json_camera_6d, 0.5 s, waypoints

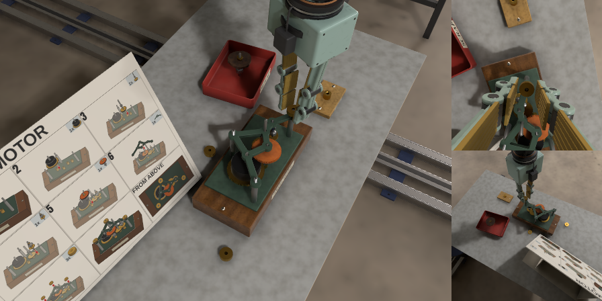R 133 -89 912, -1 58 81, 58 67 -47, 32. Camera 834, 0 -58 -81
{"arm": {"position": [0.133, -0.089, 0.912], "rotation": [0.817, -0.467, 0.338, 0.577, 0.668, -0.471], "gripper": 0.032}}

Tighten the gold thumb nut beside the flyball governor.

{"arm": {"position": [0.133, -0.089, 0.912], "rotation": [0.275, -0.783, 0.558, 0.962, 0.222, -0.161], "gripper": 0.020}}
